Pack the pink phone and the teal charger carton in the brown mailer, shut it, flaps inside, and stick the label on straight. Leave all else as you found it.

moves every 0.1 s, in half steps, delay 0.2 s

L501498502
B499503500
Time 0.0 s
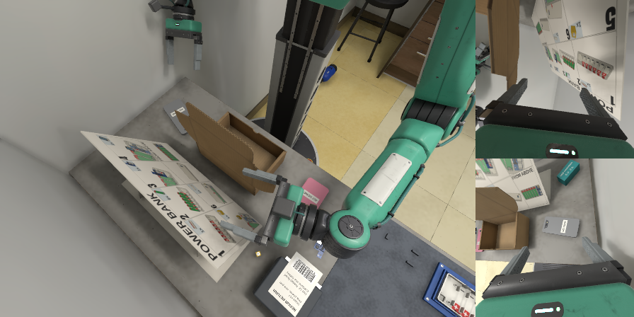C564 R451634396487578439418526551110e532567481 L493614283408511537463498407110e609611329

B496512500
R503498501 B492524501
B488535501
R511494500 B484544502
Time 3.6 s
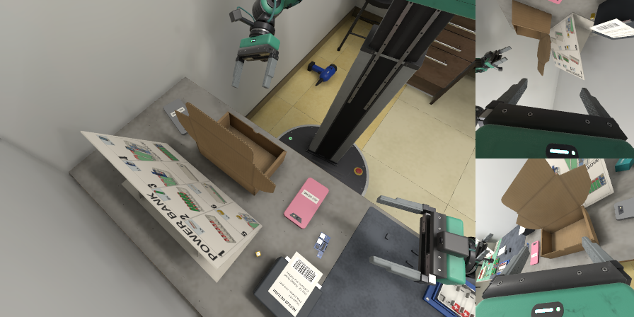C564 R502622362475546415433554550110e587576467 L562614267407511535464498407110e677611315

R410452481454534481500e445532500
R406456489455536476500e443532499
R398464497455540472500e439532496
R392472504455542467500e438532493
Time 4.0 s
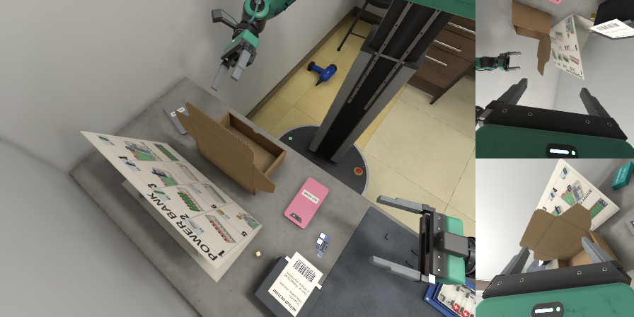C564 R484611357458521412453578541110e575582468 L562614267407511535464498407110e677611315

R389482512456542465500e434530490
R388494519459542461500
R391508524463542455500
R395518525466540452500e427522489
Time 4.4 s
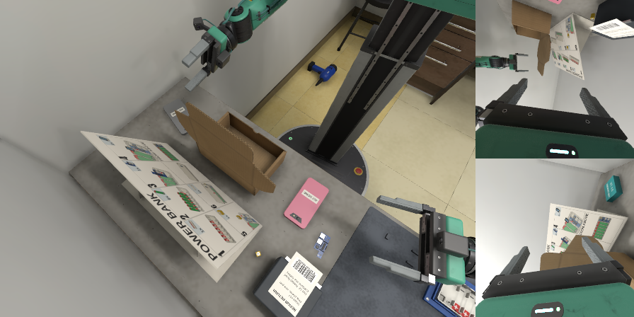C564 R460607358437508423485597522110e561589467 L562614267407511535464498407110e677611315

R401530524467540451500e426520487
R411540522470538448500e427518484
R423546519474536446500e427512484
R437550515478532444500e427508484
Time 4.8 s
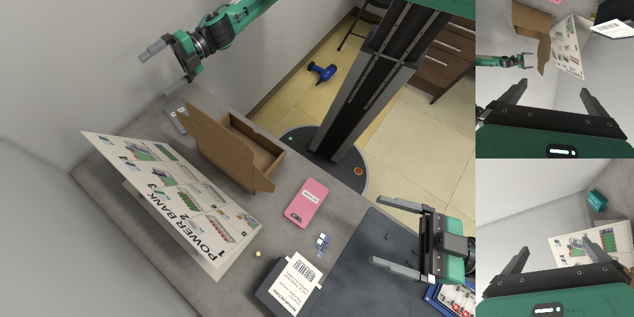C564 R438612362421516441524597495110e546594464 L562614267407511535464498407110e677611315

R448550510481528443500e429506483
R460550504484526444500
R473548499486522445500
R484542494487520447500e435498483
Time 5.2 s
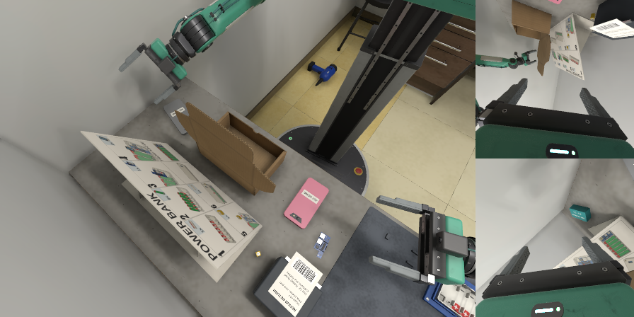C564 R424623364421542455557577472110e530596460 L562614267407511535464498407110e677611315

R492534492490516448500e443498479
R501528488492512451500
R508520488493510455500
R512514488494508457500
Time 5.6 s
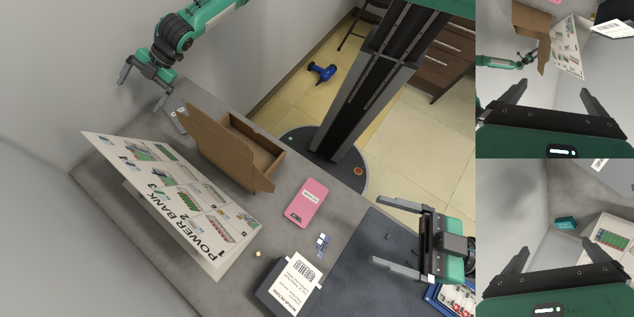C564 R421632363437567460577547457110e517596456 L562614267407512535464498407110e677611315

R514506487496506460500
R517502488498504466500
R517496488498502470500
R516494491498500475500
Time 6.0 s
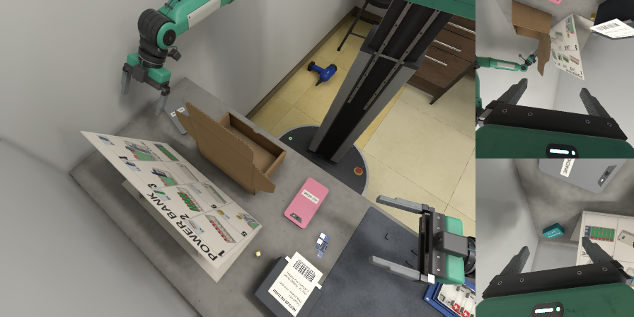C564 R423635360458582460585520451110e507594454 L562614267407512535464498407110e677611315

R515494494497500479500
R513494494499500483500
R509494496500500489500
hold
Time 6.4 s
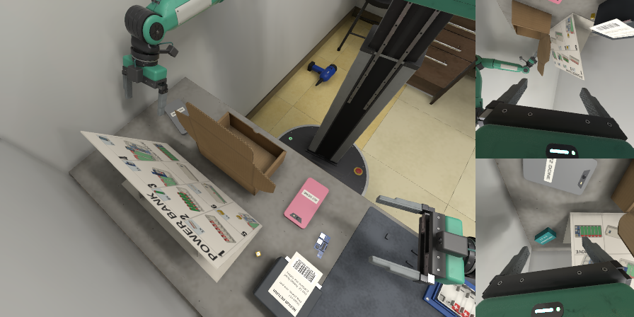C564 R426635358473587459587503450110e501592452 L562614267407511535464498407110e677611315

R504496500499500498500
R503496501
hold
hold
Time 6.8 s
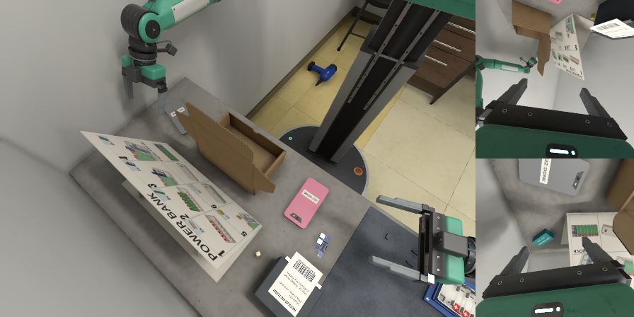C564 R427634357477588459587500450110e499592451 L562614267407511535464498407110e677611315

hold
hold
R504496500
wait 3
R500502500497506503500 L500502504494502501500
R497506499493512510500 L498506510486504502500
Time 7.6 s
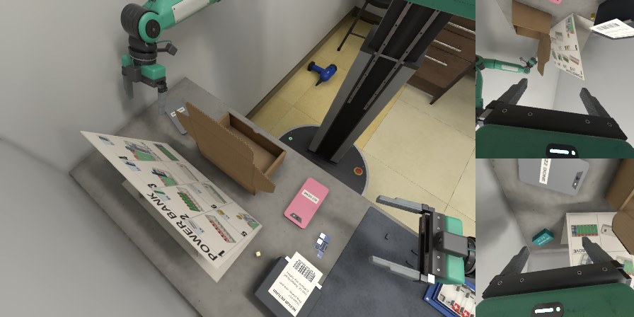C564 R427634357477588459587500450110e499592451 L562614267407511535464498407110e677611315

R494512496488518516500 L494512516474506505500
R484514494484524523500 L493516523463508505495
R470510496478534529500 L488524532450510507500
R457502497480536535497 L484530538440514509496
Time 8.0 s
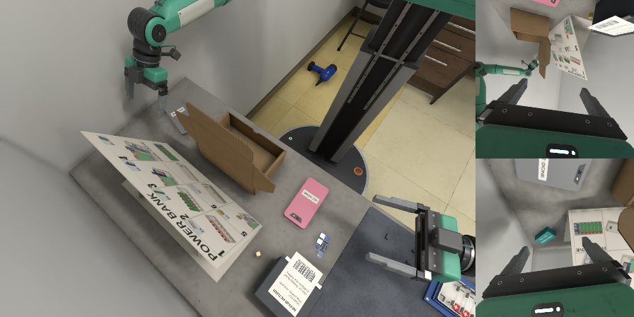C564 R426636357468584457583503444110e505595450 L560616269408514536462488408110e676611315

R454502494511520524500 L482538543430520509500
R457504493544500505497 L479544551420524507496
R474508496563482483500e388476464 L477546556415524501500
R495512504569468467500e374458468 L475546557414524494496
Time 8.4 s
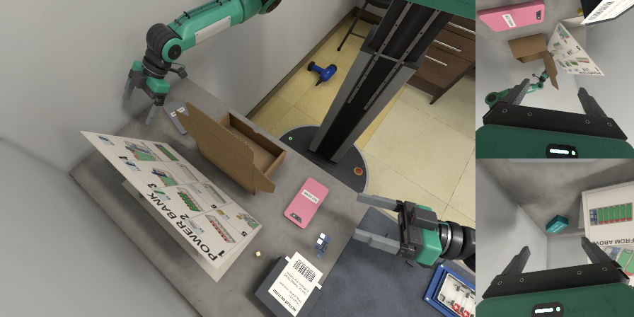C564 R418638356444573461568514428107e516604441 L557622277411525537455449427101e676612317

R505508507565458458500 L479546555414526488500
R500504500556454453500 L483544551416526483497
R486506484537450455500 L486542543416522474500e483506510
R473508468517452460500 L489540533417518467500e468512521
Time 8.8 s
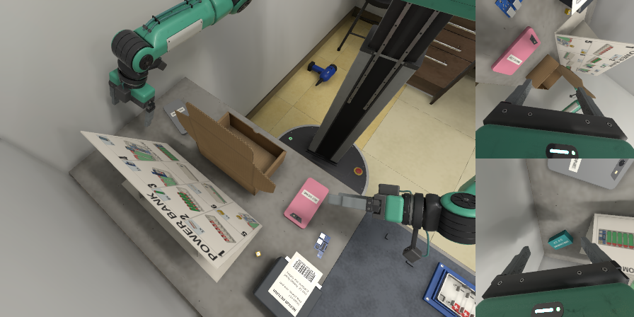C564 R414641355465593491585528455106e491597434 L551633289419550529444420481093e677611317

R466514463498458470500 L493536525421514461500
R466516463485466480500 L499532518426514456500
R476514471482476488500 L505524511437512456500
R486508482487486495500 L508516508446510458500
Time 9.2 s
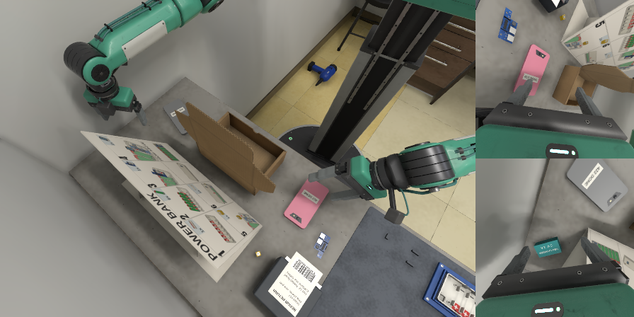C564 R409643350494600500599506491106e474588420 L548642297437577501428440535090e672613321

R494502492493494499500 L510512502460510463500
L508508499468510468500
L506506499479506477500
L506502499486504484500
